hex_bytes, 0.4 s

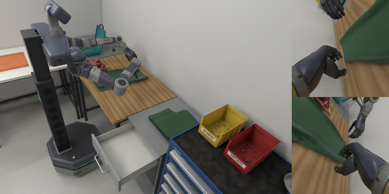R -16 948 1447, 25 96 13, -32 -5 95, 43, tips 15 19 124, 21 75 126, 4 77 125, -13 78 122, -28 79 109. L -65 963 1711, 31 93 20, -67 6 74, 42, tips 15 -19 124, 21 -76 125, 4 -77 125, -13 -77 122, -28 -80 110. Base. Camera 1857, 5 63 77, 100 -8 0

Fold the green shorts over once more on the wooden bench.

5E291B9D97847947709D57FF81C8027FF7E47FA8007EC8008007D88017FF7E680079574E92583B7F58249E88017F28027FF80C80380181080080081B8017FF819800800800800
